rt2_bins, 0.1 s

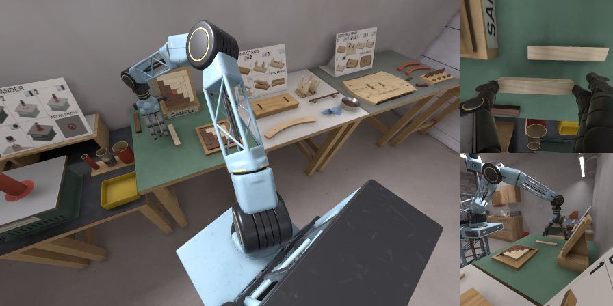R 834 23 71, -1 -1 -100, -97 23 1, 144, tips 0 -85 176, 30 102 173, 0 82 179, -30 102 173. Base. Camera -1 157 748, 48 -38 -79, -62 -78 0

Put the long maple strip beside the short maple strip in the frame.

0 115 113 128 128 128 127 39 128 128 128 128 127 129 128 128 128 128 127 128 128 128 128
